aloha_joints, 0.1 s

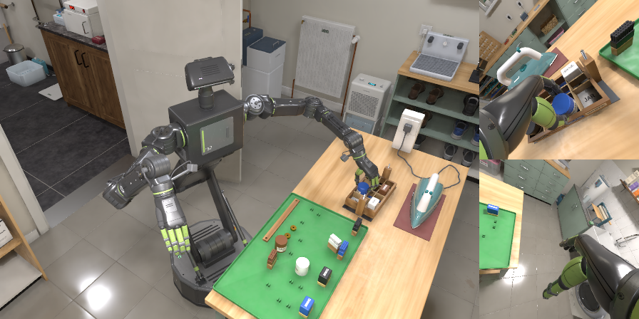R joints 85 56 -39 89 62 -105 26, 521 -397 350, 0 0 -100, 99 -16 0, 96, tips 15 -12 123, 21 106 124, 4 106 125, -13 107 122, -28 104 102. L joints 50 73 -51 87 62 -57 31, 528 498 73, 0 -1 -100, -97 -26 0, 41, tips 15 -19 124, 24 -76 126, 6 -75 125, -10 -43 56, -22 -42 51. Torso joints 434. Base. Camera 1223 -668 1256, -63 44 -64, 57 82 0
[0.876, 1.280, -0.893, 1.522, 1.080, -0.988, 0.538, 0.43, 0.015, -0.019, 0.124, 0.024, -0.076, 0.126, 0.006, -0.075, 0.125, -0.010, -0.043, 0.056, -0.022, -0.042, 0.051, 1.489, 0.983, -0.681, 1.553, 1.081, -1.835, 0.458, 1.00, 0.015, -0.012, 0.123, 0.021, 0.106, 0.124, 0.004, 0.106, 0.125, -0.013, 0.107, 0.122, -0.028, 0.104, 0.102, 0.434, 0.000, 0.000, 0.000]

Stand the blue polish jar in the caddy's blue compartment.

[0.864, 1.277, -0.896, 1.515, 1.074, -0.972, 0.540, 0.29, 0.015, -0.018, 0.124, 0.024, -0.075, 0.126, 0.006, -0.074, 0.125, -0.010, -0.042, 0.056, -0.021, -0.041, 0.051, 1.489, 0.983, -0.681, 1.553, 1.081, -1.835, 0.458, 1.00, 0.015, -0.012, 0.123, 0.021, 0.106, 0.124, 0.004, 0.106, 0.125, -0.013, 0.107, 0.122, -0.028, 0.104, 0.102, 0.434, 0.000, 0.000, 0.000]
